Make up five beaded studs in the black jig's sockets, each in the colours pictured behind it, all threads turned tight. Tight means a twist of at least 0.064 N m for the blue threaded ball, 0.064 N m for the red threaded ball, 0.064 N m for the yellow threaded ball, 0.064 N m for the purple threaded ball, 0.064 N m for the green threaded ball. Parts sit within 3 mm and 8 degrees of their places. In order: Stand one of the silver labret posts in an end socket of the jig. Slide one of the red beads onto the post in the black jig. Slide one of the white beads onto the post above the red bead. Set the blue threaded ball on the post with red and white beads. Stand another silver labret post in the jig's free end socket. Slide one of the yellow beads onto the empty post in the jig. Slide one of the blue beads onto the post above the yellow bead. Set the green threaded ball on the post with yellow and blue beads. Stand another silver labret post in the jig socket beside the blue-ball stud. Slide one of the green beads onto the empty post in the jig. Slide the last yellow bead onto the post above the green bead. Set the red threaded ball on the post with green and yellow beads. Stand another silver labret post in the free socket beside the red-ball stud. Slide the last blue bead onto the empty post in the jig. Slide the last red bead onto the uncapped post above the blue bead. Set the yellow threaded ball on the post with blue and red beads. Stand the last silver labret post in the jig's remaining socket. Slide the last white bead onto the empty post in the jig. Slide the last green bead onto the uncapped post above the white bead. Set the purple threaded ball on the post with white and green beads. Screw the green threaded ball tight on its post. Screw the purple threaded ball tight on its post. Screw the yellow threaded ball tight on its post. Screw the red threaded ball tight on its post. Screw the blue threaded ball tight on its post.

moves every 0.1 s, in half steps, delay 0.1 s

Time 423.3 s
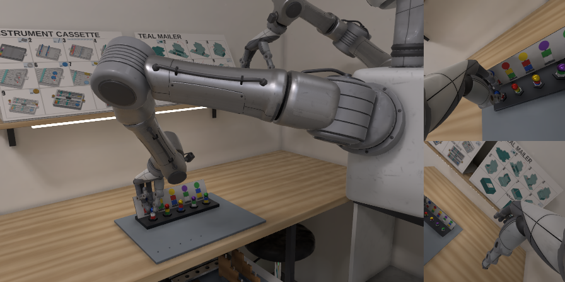C513 R536516545500600500427500568104t509490633i525612635m507613635r489613631e626489573 L451613496500600498565499424006t517461634i526438635m506439635r489455561e462509405

L499498498503614498500t499492497
L499498498503614498500t499492497e504494548
L500496500503614498500t499492497e500524552
L500498497499614498500t499492498m501504498e494560551
L500498497499614498500t499492498e495582555
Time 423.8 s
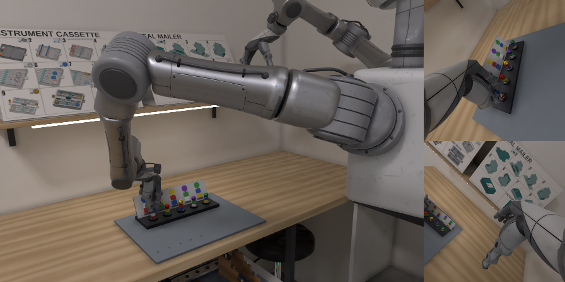C513 R537516545500600500427500568104t509490633i525612635m507613635r489613631e626489573 L451613496500600501467500406006t517461633i526438635m506439635r489453561e463508409

L498500494499612498500t499492498e503582574
L499498496499612498500t499492497
L503498500497606500500t499492497e521572603
L504498502497568500500t499492498m499503499
Lt499492498
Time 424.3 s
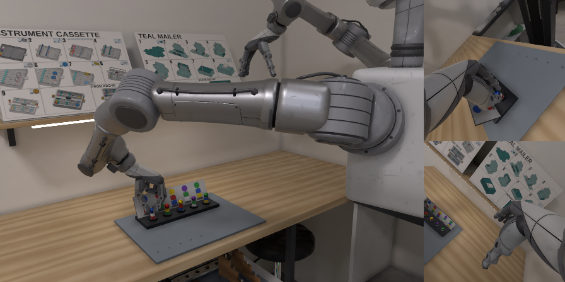C513 R536516545500600500427500568104t509490633i525612635m507613635r489613631e626489573 L451613495500600501402500478006t517461634i526438635m507439635r489453561e464525427

Lt499492498
L502498496500500500500t499493498i499503499m500503499
Lt498495499m501502499
Lt498495499r500501501
Lt499497499i499502499m500502499
